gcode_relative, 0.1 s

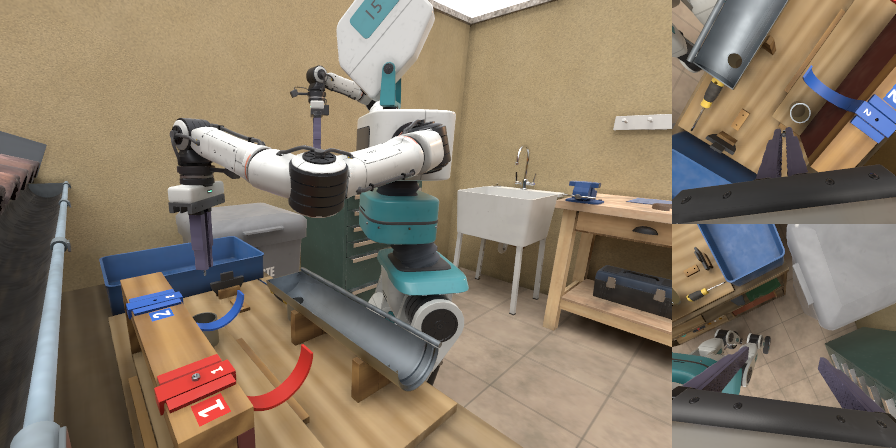R 261 -355 422, 0 0 -100, 0 -100 0, 128. L 518 259 193, 0 0 -100, 22 97 0, 8. Base. Camera 302 930 438, -9 -97 -24, -100 9 1

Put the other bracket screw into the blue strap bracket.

T2 G91 G1 X2.7 Y12.5 Z7.7 A-0.1 B0.4 C11.3 S7.3
